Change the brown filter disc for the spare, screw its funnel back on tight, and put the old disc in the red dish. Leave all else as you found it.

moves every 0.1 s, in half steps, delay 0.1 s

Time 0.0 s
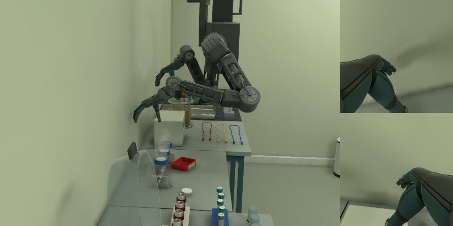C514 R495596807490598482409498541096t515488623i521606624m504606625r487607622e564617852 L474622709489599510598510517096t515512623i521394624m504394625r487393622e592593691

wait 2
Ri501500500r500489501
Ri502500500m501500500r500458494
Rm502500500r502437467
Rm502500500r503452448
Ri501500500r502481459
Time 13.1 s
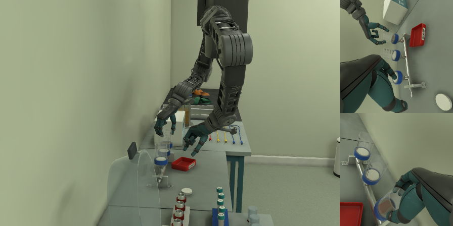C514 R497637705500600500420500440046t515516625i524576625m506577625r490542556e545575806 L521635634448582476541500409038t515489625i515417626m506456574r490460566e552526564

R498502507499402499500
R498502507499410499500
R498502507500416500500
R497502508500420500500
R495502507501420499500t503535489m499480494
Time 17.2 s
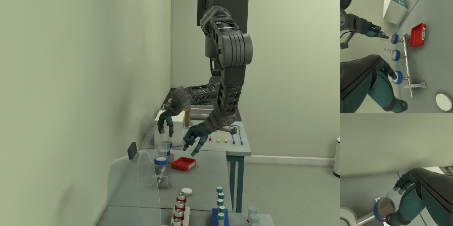C514 R496637706500600500445500583057t515511624i524583625m506583625r490540566e568586756 L521635634448582476541500409038t515489625i515417626m506456574r490460566e552526564

Rt500506500i500495500m500495500
R500500500500498500500
R500500500500494500500t501500500i500495500m500495500
R499500501500484500500t500499500i500495500m500495500
R499500501500468500500t500510499m500496499r500500499
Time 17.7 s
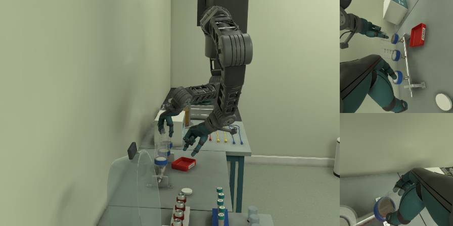C514 R496638706500600500440500580050t515512624i524577625m506577626r490540566e568586758 L521635634448582476541500409038t515489625i515417626m506456574r490460566e552526564

R501500499500436500500t501526496i499491499m500491498r500500497e489504576
R500502497499410501500t502538490i498485497m500486495
R500500500499400501500i498484496m500484494r500500497
R500500500499398499500t503536490i498482496m500482495r500500497e463484619
R500500500499398499500t502534491m500483495
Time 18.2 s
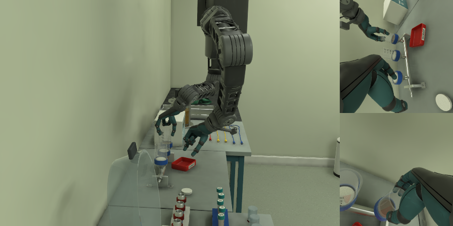C514 R497637705500600500403500526046t515516624i524577625m506577625r490540562e565586777 L521635634448582476541500409038t515489625i515417626m506456574r490460566e552526564

R501502499499398499500t502531492i498483497m500484496r500501497e438466607
R501502499497398500500t501528493i499486497m500486496
R501502499497398500500t501524495i499488498m500488497r500501497
R503502497499398499500t500521496i499489498m500489497e398444570
R503502497499398499500t500519497i499490499m500490498r500501498
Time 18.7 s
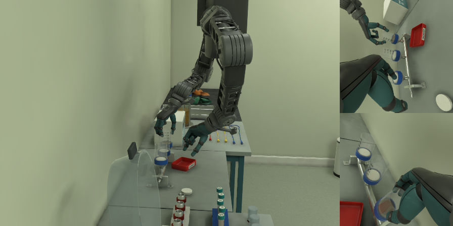C514 R497637705499600500422500438046t515515624i524577625m506577625r490541558e549577803 L521635635448582476541500409038t515489625i515417626m506456574r490460566e552526564

R501502499499402499500
R503502497499406499500t502520497r500501499
R501502499499410499500t503523496i498489498m500489497r500501499
R501502499500414497500t503525495
R500502497500416497500m500489497
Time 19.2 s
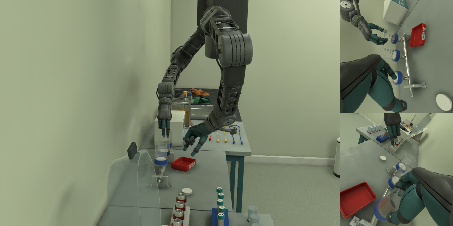C514 R497637705499600500497500400047t515514624i524576626m506576625r490543556e518559811 L521635635447582476541500409038t515489625i515417626m506456574r490460566e552526564

R500502497500418497500t502527495i499488498m500488497
R500502497499420499500t501529494i499487498
R502502496499422499500
R502500496499432499500t500528494
R500500494499458499500t500527494
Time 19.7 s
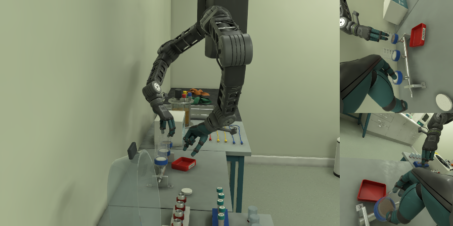C514 R497637705499600500563500423046t516515624i524576626m506576625r490543555e500549800 L521635635448582476541500409038t515489625i515417626m506456574r490460566e552526564

hold
hold
R499500499t499525495i498488498m501489497
hold
hold
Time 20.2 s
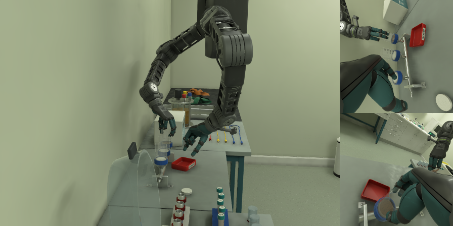C514 R497637705500600500572500431046t516515624i524576626m506576625r490543555e498550796 L521635634448582476541500409038t515489625i515417626m506456574r490460566e552526564

hold
hold
R500500500
hold
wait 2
R500500497500502500500t500516497i499492498m500492498
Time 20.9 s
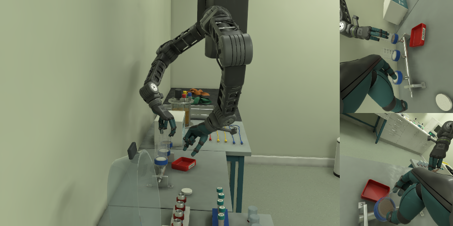C514 R497637705500600500572500431046t515515624i524576626m506576625r490543555e498550796 L521635634448582476541500409038t515489625i515417626m506456574r490460566e552526564

R502500496500504500500t500504500i500498500m500498500
R502500496500518500500t500499500i500502500m500502500
R500502497500536500500t500497500i500504500m500504500
R501502499501562499500t500496500i500507500m500506500r500500501
R504502499501582499500i500505500r500499505e549518556
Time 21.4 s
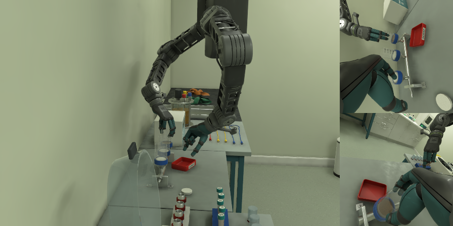C514 R497637704499600500558500418053t515511624i524580626m506579626r490543556e499550799 L521635634448582476541500409038t515489625i515417626m506456574r490460566e552526564

R504500502500590500500t500499500i499502500e584546561
R501500501499590501500t500501500r500499505e600558552
R500500503500588500500r500499505
R499500501500590500500r500499505
R499500501501594501500t500501500r500499503
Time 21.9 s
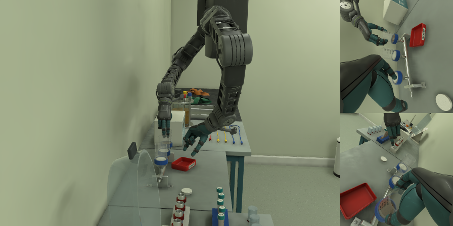C514 R497637705501600500481500402058t515510624i524583626m506583626r490541563e519560811 L521635634448582476541500409038t515489625i515417626m506456574r490460566e552526564

R500500500501598501500
R497500500501600501500
R497500503501602501500r500500501
R497500503503602503500
R499500501504602502500e587544406
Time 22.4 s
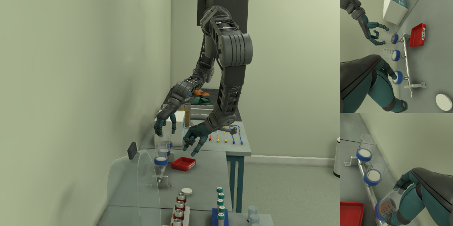C514 R497637705501600499412500453057t515511624i524583626m506583626r490540566e550577803 L521635634448582476541500409038t515489625i515417626m506456574r490460566e552526564

R499502501503602500500
R499502501503602500500e557528387
R501500501503602500500e532520388
R501498501503602500500
R499500501503596500500
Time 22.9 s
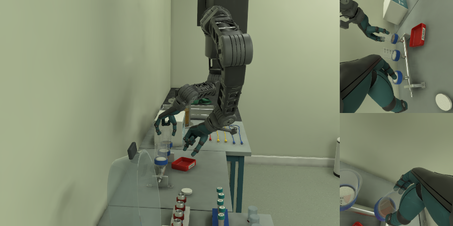C514 R496637706500600499409500542057t515511624i524583626m506583626r490540566e567586777 L521635634448582476541500409038t515489625i515417626m506456574r490460566e552526564

R501502501503584497500e504498401
R501500501503562497500e487498436
R500498500503532500500
hold
hold
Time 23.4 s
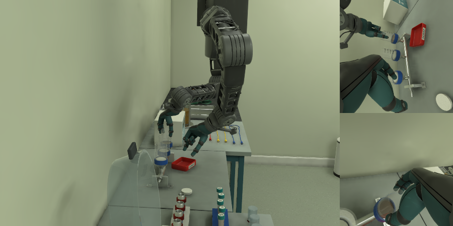C514 R496637706500600500445500583057t515511624i524583626m506583626r490540566e568586756 L521635634448582476541500409038t515489625i515417626m506456574r490460566e552526564

hold
R500500500500498500500t500505500i500495500m500495500
R500500500500494500500
R500500500500486500500t500501500i500495500m500495500
R499500501500472500500t500499500i500495500m500495500
R500502500500442500500t500513498i500494499m500494498r500500498
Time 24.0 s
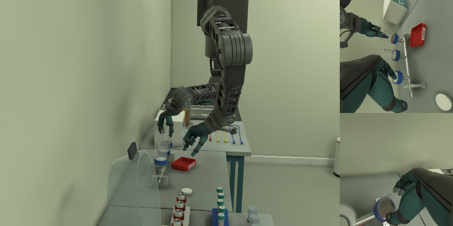C514 R496637706500600500439500579050t516512624i524578626m506578626r490540566e568586758 L521635634448582476541500409038t515489625i515417626m506456574r490460566e552526564

R501502499499416499500t501528495i499489498m500489497r500500497e483500603
R503500500499402499500t502538490i499485497m499485495r500500497
R501500501500398500500t502535491m499484495r500500497
R501500501499398501500t501536490i498482496m499482494r500500497e453476617
R500500500499398499500t501534491m500482495r500500497
